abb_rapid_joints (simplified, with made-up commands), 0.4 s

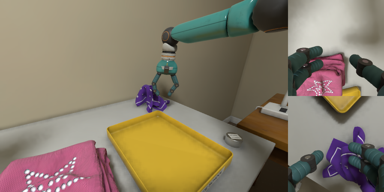R joints 75 62 -66 55 92 -81 -40, 575 -432 101, 5 4 -100, 68 73 6, 38, tips 0 -28 146, 12 27 147, -12 27 146. L joints 85 66 -59 121 -92 92 64, 418 178 225, 18 -1 -98, 97 -17 18, 40, tips 0 30 145, 12 -28 147, -12 -27 147. Torso joints 483. Base. Head -34 20. Camera 185 -53 279, 77 -53 -34, -57 -82 0
T_ROB_R: MoveAbsJ [74.8,62.3,-66.3,54.9,92.0,-80.9,-39.7], v10, fine, tool0;
T_ROB_R: g_MoveTo 37.7;
T_ROB_R: Set_thumb [0.0,-28.1,145.5];
T_ROB_R: Set_index [11.5,26.6,146.6];
T_ROB_R: Set_middle [-11.5,26.9,146.5];
T_ROB_L: MoveAbsJ [84.6,66.2,-59.2,121.0,-91.6,92.4,63.6], v10, fine, tool0;
T_ROB_L: g_MoveTo 40.3;
T_ROB_L: Set_thumb [0.0,29.5,145.5];
T_ROB_L: Set_index [11.5,-28.3,146.9];
T_ROB_L: Set_middle [-11.5,-27.5,146.7];
Set_torso [482.7];
Set_base [0.0,0.0,0.0];
Set_head [-34.4,20.1];

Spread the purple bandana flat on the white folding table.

T_ROB_R: MoveAbsJ [73.7,58.8,-65.9,47.5,91.6,-80.2,-58.4], v80, fine, tool0;
T_ROB_R: g_MoveTo 38.1;
T_ROB_R: Set_thumb [0.0,-27.8,145.9];
T_ROB_R: Set_index [11.5,26.6,146.8];
T_ROB_R: Set_middle [-11.5,27.3,146.6];
T_ROB_L: g_MoveTo 40.9;
T_ROB_L: Set_thumb [0.0,30.5,145.4];
T_ROB_L: Set_index [11.5,-28.4,146.9];
T_ROB_L: Set_middle [-11.5,-27.8,146.8];
